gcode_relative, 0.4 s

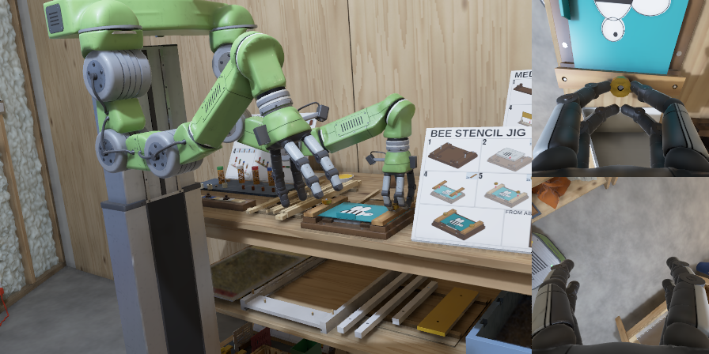R 580 -197 246, 34 0 -94, 83 -47 30, 126, tips 18 -74 147, 18 74 147, -18 74 147, -18 -74 147. L 474 358 66, -1 -1 -100, -5 100 -1, 23, tips 19 19 147, 18 -20 146, -18 -8 142, -18 8 142. Base. Camera 1096 -904 461, -64 74 -20, 77 63 -10

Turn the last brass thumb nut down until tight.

T2 G91 G1 X-6.3 Y-12.4 Z0.1 A0.1 B0.1 C-46.4 S8.2
T2 M100 (thumb) -0.4 2.5 0.9
T2 M100 (index) 0.0 -2.4 1.0
T2 M100 (middle) 0.0 -1.5 1.6
T2 M100 (ring) 0.0 2.3 1.6
